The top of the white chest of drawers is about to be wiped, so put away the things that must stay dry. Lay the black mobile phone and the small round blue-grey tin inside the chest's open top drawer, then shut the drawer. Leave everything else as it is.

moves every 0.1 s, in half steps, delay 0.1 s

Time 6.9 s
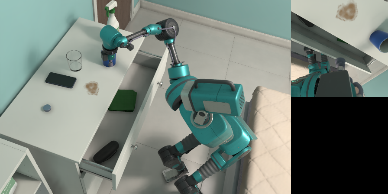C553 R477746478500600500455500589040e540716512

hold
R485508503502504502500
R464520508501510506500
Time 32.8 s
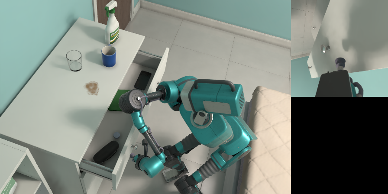C553 R505814396454565561412478457040e505745425

R444506514501496506500
R436500518498496512500
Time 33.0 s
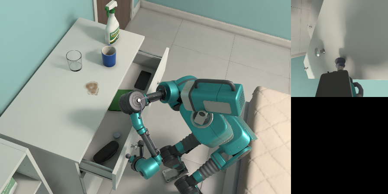C553 R501816397453564561413477456040e504745426

R418498525497496516500
R407498527497494516500
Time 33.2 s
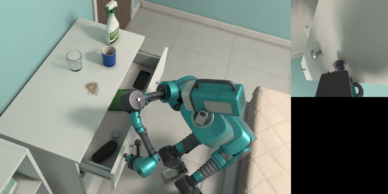C553 R495816399448562560415473454040e502745429

R409498528497494516500
R409498528497494518500
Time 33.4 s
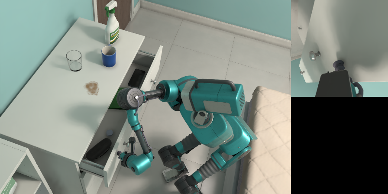C553 R486816402443559558418468452040e500745433

R409498528499496518500
R411498528497496516500
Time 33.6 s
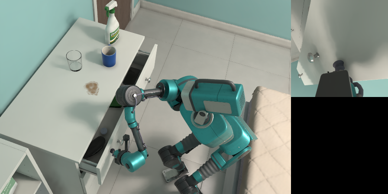C553 R478816405438555556422462450040e499745436

R422498524498496512500e483510537
R435496520498498510500e484516534
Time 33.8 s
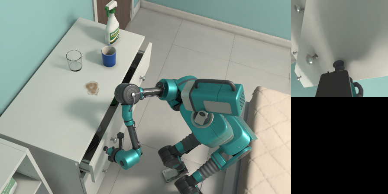C553 R470816407434552554425458449040e497746439

R448498515e484520532
R457498512e487516528
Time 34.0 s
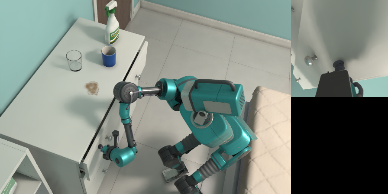C553 R464816409432550554427456448040e496748442

R461498511e489512524
R463498511e492510519
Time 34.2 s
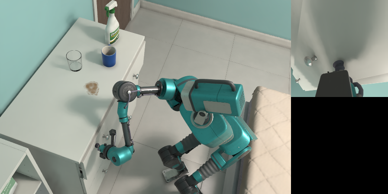C553 R461816410432550553427456448040e495750444

R468498508e490512521
R474498507e493514517
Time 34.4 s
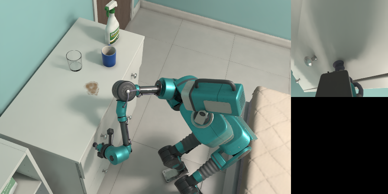C553 R459816411432550554427456448040e494751446

Re496506509
hold
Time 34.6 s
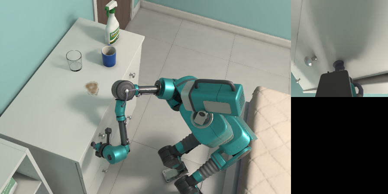C553 R457816411432550554427456448040e493752447

hold
R509492498
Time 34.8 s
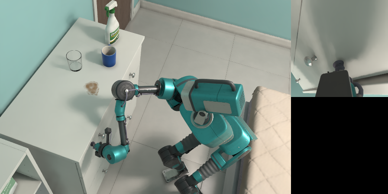C553 R457816411432550554427456448040e493752447

R528486489
R552484483
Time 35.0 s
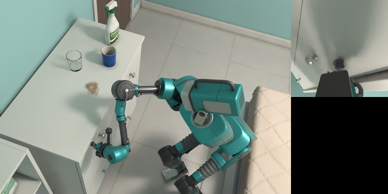C553 R460814410432550554427456448040e494751446

R569480478
R574478475
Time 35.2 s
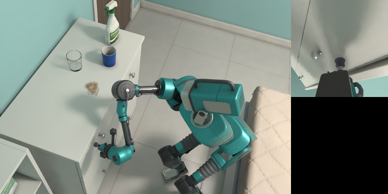C553 R467812408432550553427455448040e494750445

R571478477
R559482480e518474467
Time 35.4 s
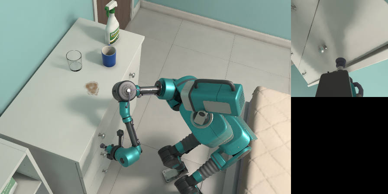C553 R475810405432550553427455448040e496749442

R543488486e523466466
R524494492
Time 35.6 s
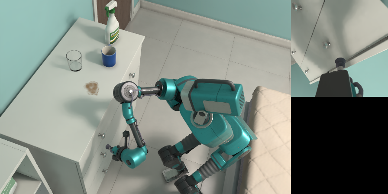C553 R480808403432550553427455448040e498745438

R509498498
hold
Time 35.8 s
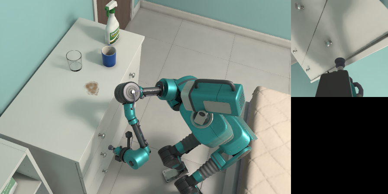C553 R481808403432550554427455449040e499744437

hold
hold
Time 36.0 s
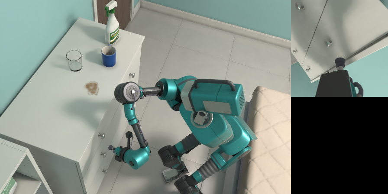C553 R482808403432550554427455449040e499744437

hold
hold
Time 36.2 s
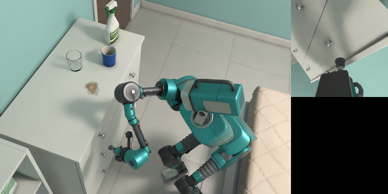C553 R482808403432550554427456449040e499744437

hold
hold
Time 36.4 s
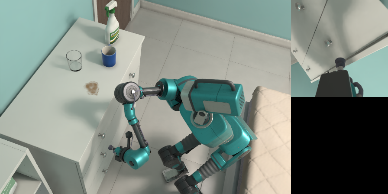C553 R482808403432550554427456449040e499744437

hold
hold
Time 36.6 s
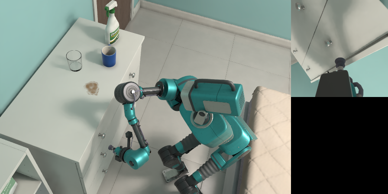C553 R482808403432550554427456449040e499744437

done
